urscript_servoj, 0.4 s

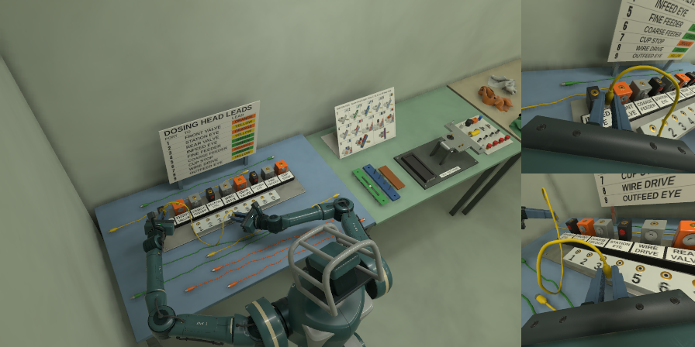R joints 78 22 -91 101 -161 48 69, 567 71 75, 74 52 -42, 58 -82 0, 13. L joints 85 61 -90 76 -61 23 -34, 678 348 123, 81 -42 -41, -46 -89 0, 13. Torso joints 312. Base. Camera -211 456 1451, 53 -34 -77, -47 -88 7
servoj([1.3534, 0.3900, -1.5819, 1.7647, -2.8040, 0.8323, 1.2114]) # right
rq_move(224) # right
servoj([1.4890, 1.0723, -1.5734, 1.3290, -1.0583, 0.4007, -0.5857]) # left
rq_move(224) # left
set_torso([0.312])
set_base([0.000, 0.000, 0.0000])

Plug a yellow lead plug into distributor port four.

servoj([1.3781, 0.3274, -1.5931, 1.5520, -2.7265, 0.6801, 1.1410]) # right
rq_move(236) # right
servoj([1.4141, 0.8943, -1.4499, 1.0267, -0.9449, 0.5002, -0.7890]) # left
rq_move(236) # left
